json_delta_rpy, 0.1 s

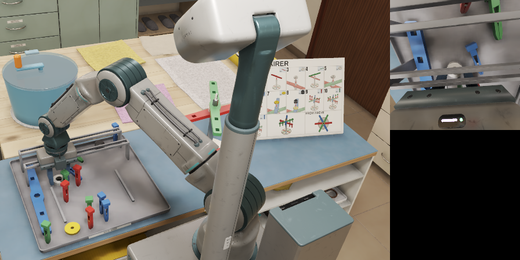R 598 256 841, 1 0 -100, -4 -100 0, 39. Base. Camera -497 534 1901, 65 -46 -60, -51 -85 10

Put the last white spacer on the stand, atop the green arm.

{"arm": {"position": {"x": -3.0, "y": -0.6, "z": 7.1}, "grip": 0.24}}
